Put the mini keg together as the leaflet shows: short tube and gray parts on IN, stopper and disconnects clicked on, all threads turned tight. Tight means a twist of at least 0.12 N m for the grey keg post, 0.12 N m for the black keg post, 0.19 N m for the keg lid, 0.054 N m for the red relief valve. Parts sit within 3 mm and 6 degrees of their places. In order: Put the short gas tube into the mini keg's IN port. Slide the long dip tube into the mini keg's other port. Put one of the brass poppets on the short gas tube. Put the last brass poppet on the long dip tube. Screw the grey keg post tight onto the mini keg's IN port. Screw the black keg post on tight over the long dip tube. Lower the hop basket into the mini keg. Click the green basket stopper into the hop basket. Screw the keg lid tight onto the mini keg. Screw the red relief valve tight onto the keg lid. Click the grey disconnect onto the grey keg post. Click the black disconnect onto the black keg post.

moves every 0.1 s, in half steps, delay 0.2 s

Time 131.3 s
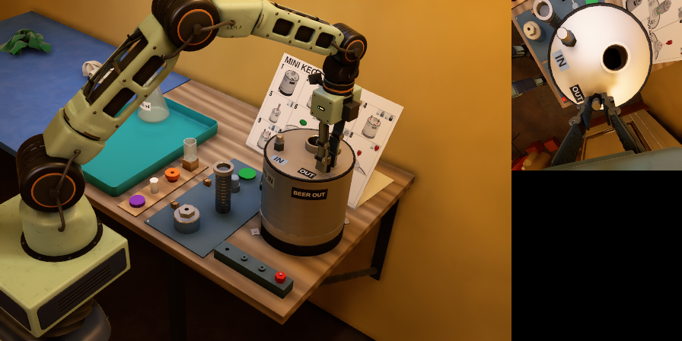C537 R549692521499600499578501562022e476595482

R499498498498552501500
R499498498498542501500
R499498498500538500500
R499498498500524500500
hold
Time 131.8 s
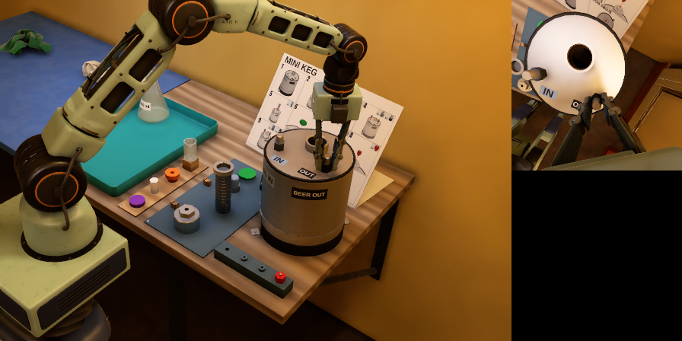C537 R549692520499600500600501501022e474595486

hold
R499498498498502501522
hold
hold
hold
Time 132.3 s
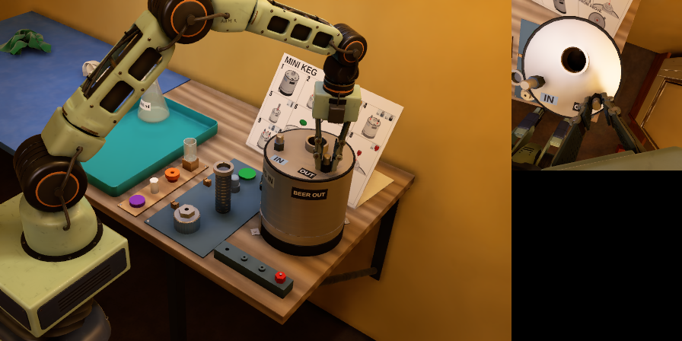C537 R549692520498600500600502491022e474595487

hold
hold
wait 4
R500502500
hold
hold
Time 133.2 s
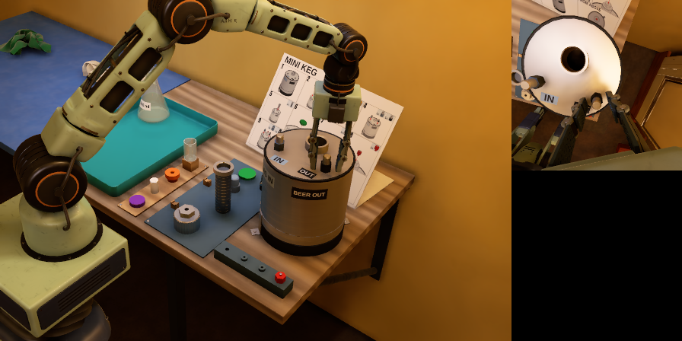C537 R549692520498600499600502490044e474595487

hold
R500492500
R499482503502500499520
R496466502
R490452502503498501530e490486483
R479438508510496502500
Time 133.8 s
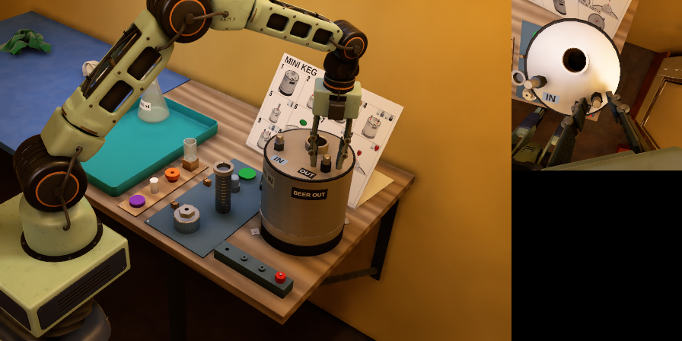C537 R549689521499600500600501490046e473595487

R466432512515494504500
R443442520522490505500
R425462529527488505500
R412480533527488505500
R404490535527490505500
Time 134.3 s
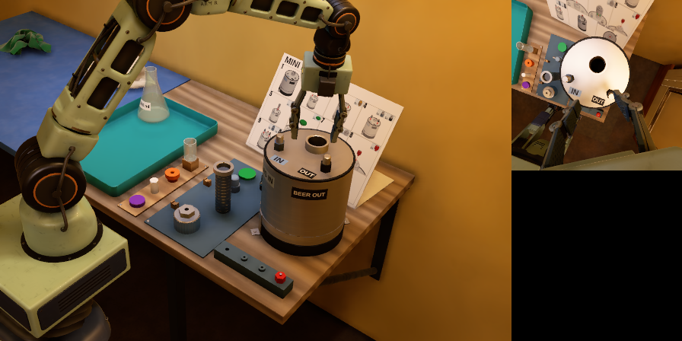C537 R539674524496599514600505497074e466587480

R398498537529490504500
R400500536528488502500
R404504535528488502500
R412514533530490503500
R427536528529490502500
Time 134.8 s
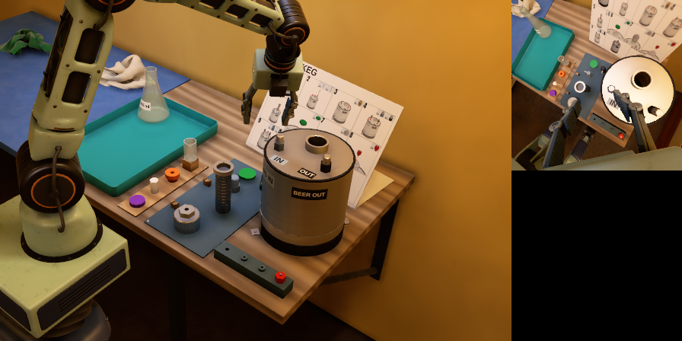C537 R512672534491592538599506510074e448576470

R443556520529488500500
R460578514527490501500
R474592510525492501500
R483596506521492501500
R488586503515494499500
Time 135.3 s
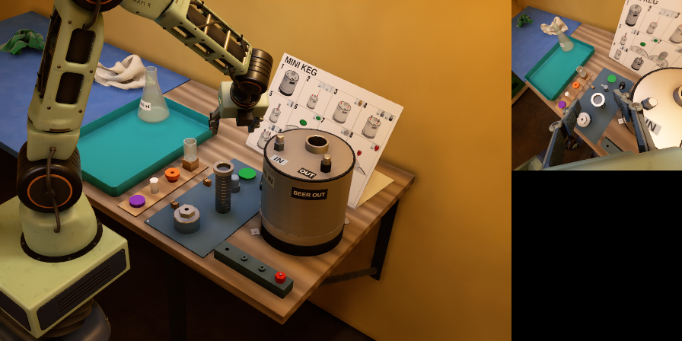C537 R495687540486579560598502520074e444574467

R492572502508498498500
R496558500
R500538500
R499522498500500500500e522512494
R499510498
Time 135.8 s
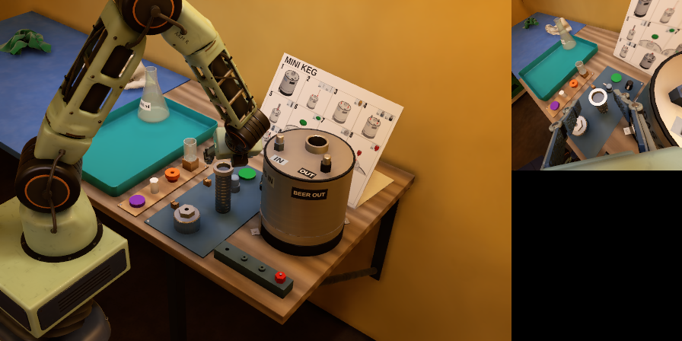C537 R493707541484572567597500523074e463582468

hold
hold
R500502504500500500491
R499508507500500500489
R496516515
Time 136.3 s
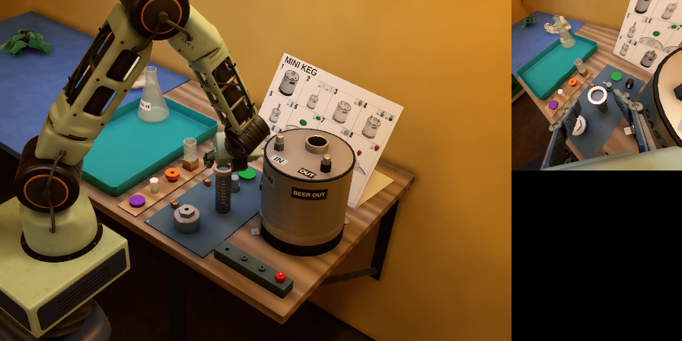C537 R493709541484572567597500523074e466584467

R495520522
R496522524497498499500
R495524522
R495522518500500500500
R495518513
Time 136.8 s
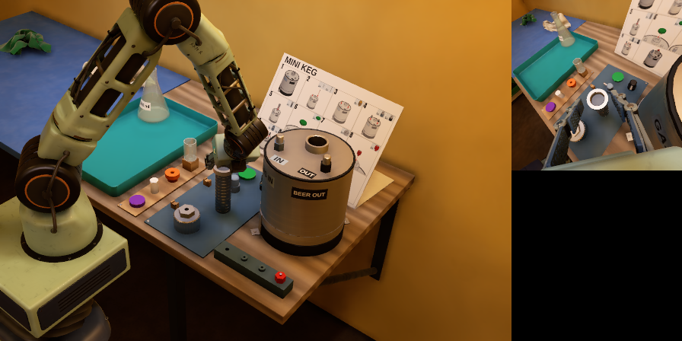C537 R492714546483573566597500524063e470587470

R496512511
R497506508
hold
hold
R500500500500500500482
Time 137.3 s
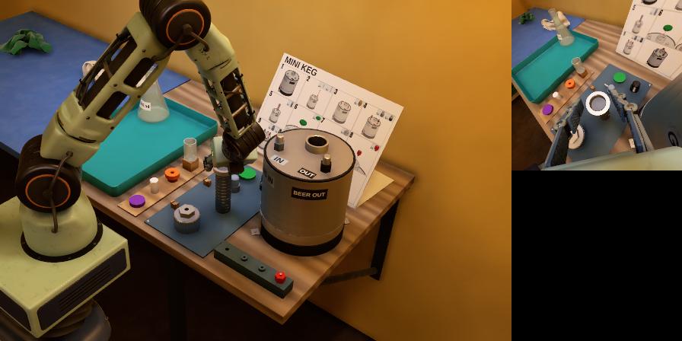C537 R491717549483573567597500524063e473590472

hold
hold
hold
hold
hold
hold
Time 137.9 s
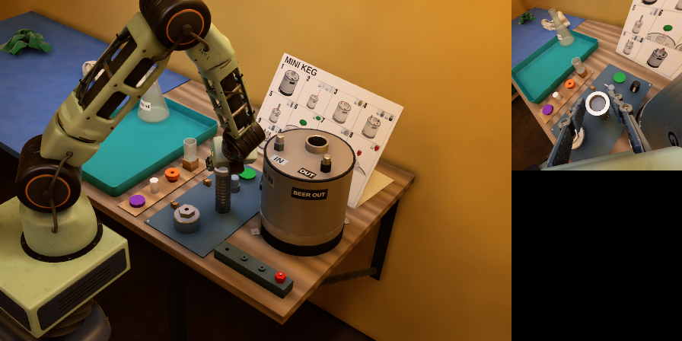C537 R491717549483573567597500524051e473590472

hold
R500494500
R500488500
R503474501
R506460504500502500500
R515442508500504500500
R521428512500504500500
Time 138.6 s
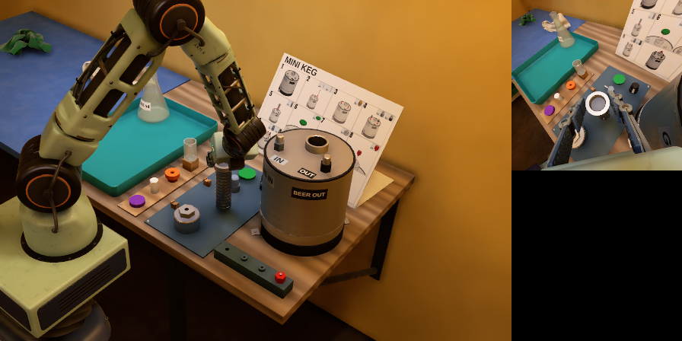C537 R491713550484573567597500524050e471588472

R533416518500506500500
R539410521500508500500
R542408522500508500500
R543408522500508500500
R544406523502510499500
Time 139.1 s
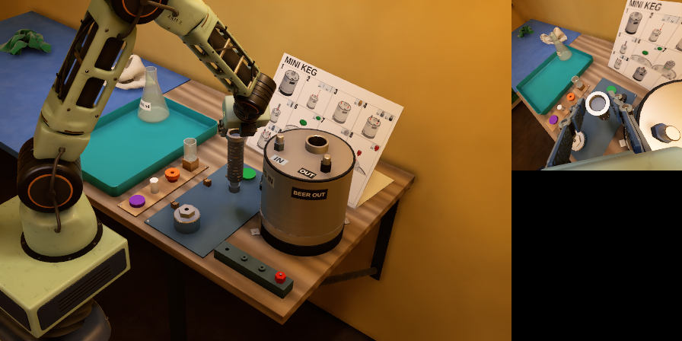C537 R499692554487573567598501518050e458580471

R542408524502510499500
R542406524500510500500
R542406522500508500500
R543408522502508499500
R545412521502510499500
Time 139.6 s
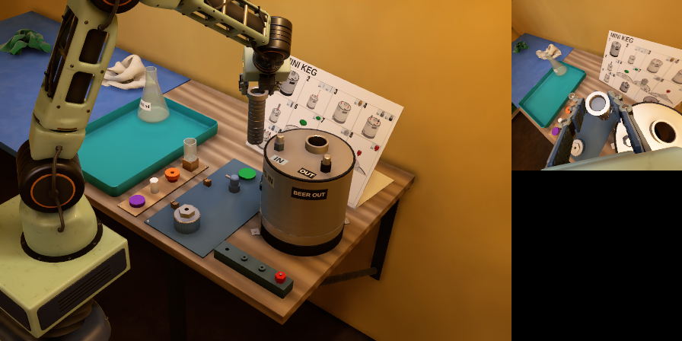C537 R511666560493574567600501510050e449576471

R547424511502510499500
R549444497502508499500
R559470474502508499500
R566496453502510499500
R571516440502510499500
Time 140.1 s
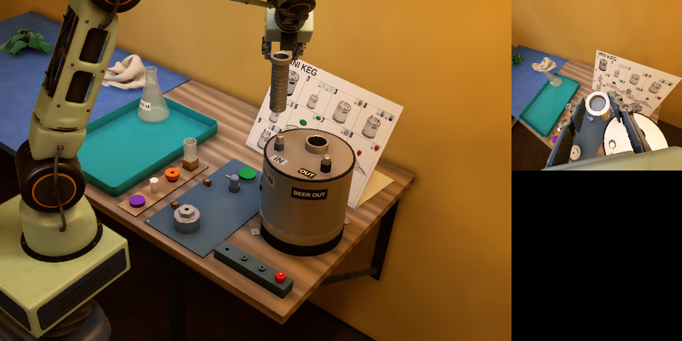C537 R524646562499574568600500502050e449576472

R569526436500508500500
R564528439500508500500
R555522448500508500500
R538514462
R521510479500504500500
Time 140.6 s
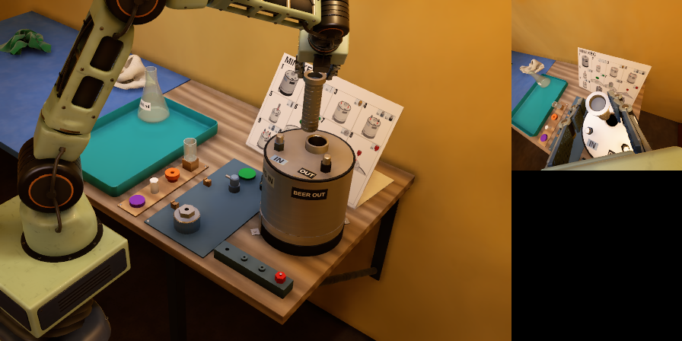C537 R542651546504573568600500493050e458580470

R509504491
hold
hold
hold
hold
R500502500
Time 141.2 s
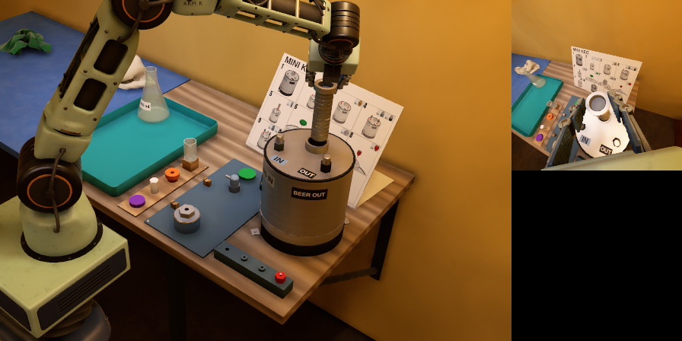C537 R546653542506573568600500491050e461581469

R499504503
R499508503
R496508502501500502500
R498508501
R500510500
R500510500
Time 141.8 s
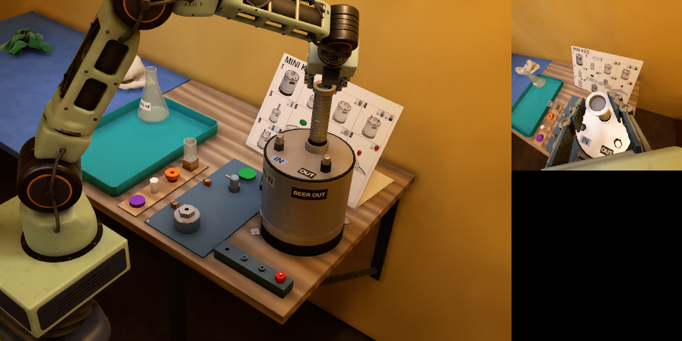C537 R546654542505573568600501491050e461581469

R500510500
R500508500e505502491
R500508500e505502491
R499506498e503500496
hold
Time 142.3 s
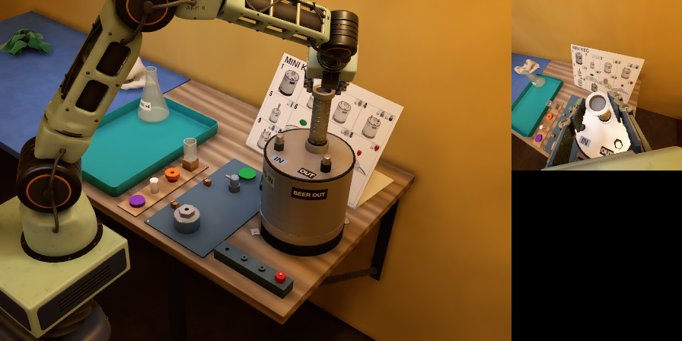C537 R546657542505573568600501491050e462582469

R500500500
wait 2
R500502500
R500508500
R500520500
R500532500
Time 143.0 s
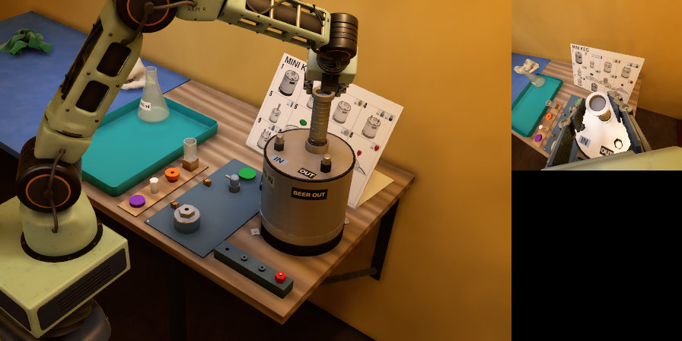C537 R546658542505573568600501491050e462582468

R499544498
R499554498
R499560498
R502560499
R501558497
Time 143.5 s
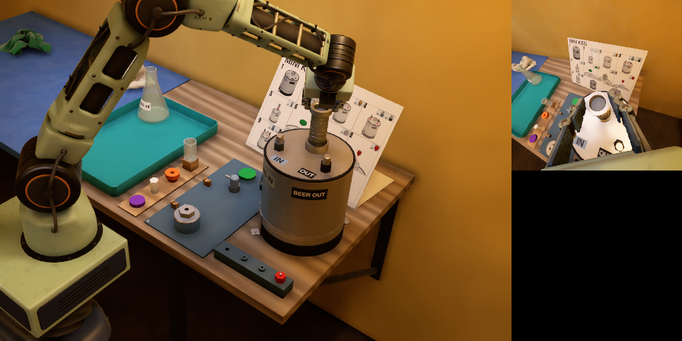C537 R546669542505573569600501491050e465584468

R499554498
R499550498
R500540500502500499500
R500528500
R499516498
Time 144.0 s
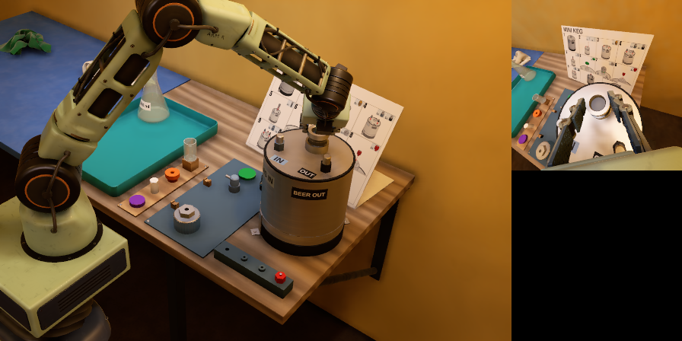C537 R546684542505572569600501491050e471588469

R499508498
R500504500
R500502500
hold
hold
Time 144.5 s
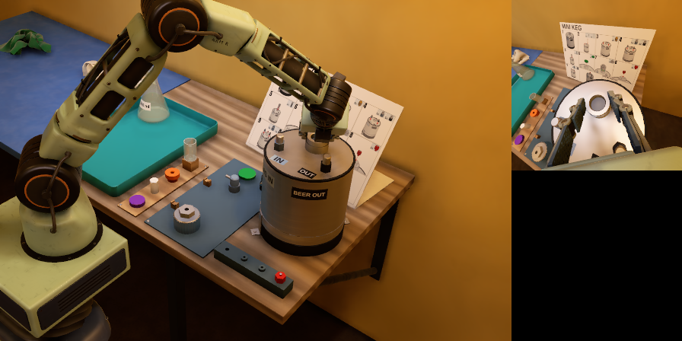C537 R546688542506572569600501491050e473589468

R500500500500500500523
hold
hold
hold
hold
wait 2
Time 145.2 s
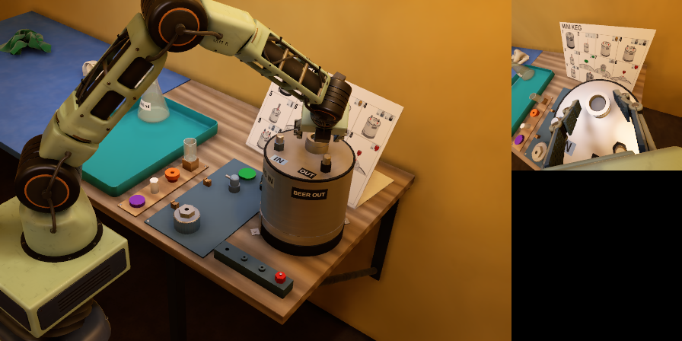C537 R546688542506572569600501491074e473589468

hold
R498494496
R498488492498500501497
R494478492
R487470500496500500500
R473472517491500500500
R458480538487500502500
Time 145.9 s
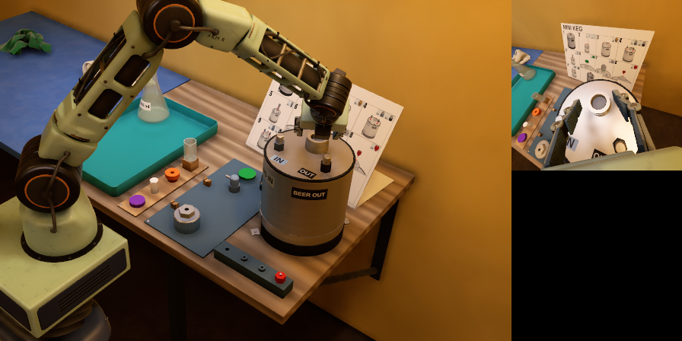C537 R545684541505573568600501491071e472588468

R447490561481500502500
R439496577478500501500
R435500586477500502500
R436502581478500504500
R443512576479502503500
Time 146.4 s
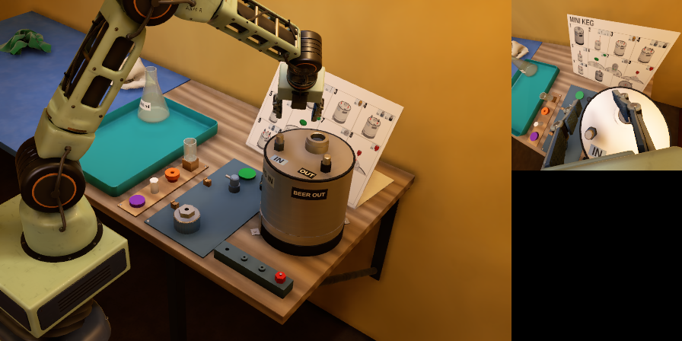C537 R531681555504583556600501491071e461583477

R445526570478502501500
R454548557477502502500
R464566546477500502500
R472586535478500501500
R476596529478502501500
